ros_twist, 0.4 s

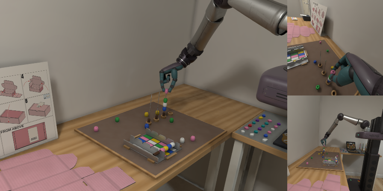R 623 -42 155, -24 29 -93, 77 64 1, 5, tips 16 31 124, 16 57 126, 6 45 63, -10 43 56, -22 41 51. Base. Camera -160 971 593, 63 -69 -35, -71 -69 9

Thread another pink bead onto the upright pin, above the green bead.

twist: {linear: {x: 0.002, y: 0.002, z: -0.030}, angular: {x: 0.00, y: 0.00, z: 0.00}}
gripper: {position: 0.000}
thumb: {thumb_x: 0.000, thumb_y: 0.000, thumb_z: 0.000}
index: {index_x: 0.000, index_y: 0.000, index_z: 0.000}
middle: {middle_x: 0.000, middle_y: 0.000, middle_z: 0.000}
ring: {ring_x: 0.000, ring_y: 0.000, ring_z: 0.000}
little: {little_x: 0.000, little_y: 0.000, little_z: 0.000}
cmd_vel: {linear: {x: 0.000, y: 0.000}, angular: {z: 0.000}}
